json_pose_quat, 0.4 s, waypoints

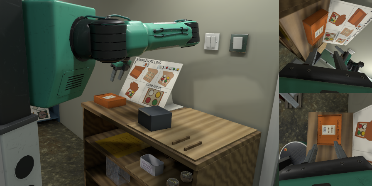R 617 7 971, 13 40 -91, 96 -29 1, 51. L 591 204 950, 33 -87 -36, 41 -21 89, 50. Base. Camera -553 -598 1216, 90 35 -24, 37 -93 3
{"right": {"position": [0.617, 0.007, 0.971], "rotation": [0.126, -0.784, -0.582, -0.176], "gripper": 0.051}, "left": {"position": [0.591, 0.204, 0.950], "rotation": [0.567, 0.776, 0.275, 0.011], "gripper": 0.050}, "base": [0.000, 0.000, 0.000]}

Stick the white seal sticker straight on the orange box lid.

{"done": true}
